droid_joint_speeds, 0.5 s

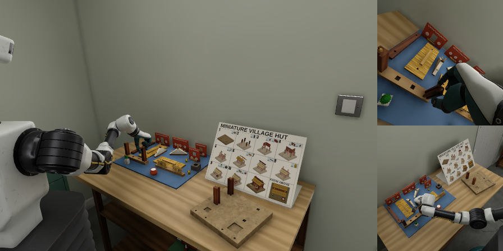R joints 55 -12 50 -31 -73 39, 699 -165 98, 0 -1 -100, 86 -51 1, 18, tips 15 23 124, 15 70 125, 7 43 74, -10 40 66, -22 39 59. Torso joints 323. Base. Camera -487 -585 665, 94 12 -33, 11 -99 -5

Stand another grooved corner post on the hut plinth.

[0.00, 0.00, 0.00, 0.00, 0.00, 0.00, 0.92, 0.000, 0.017, 0.000, 0.000, -0.014, 0.000, 0.000, 0.000, 0.000, 0.000, 0.000, 0.000, 0.000, 0.000, 0.000, 0.000, 0.000, 0.000, 0.000]
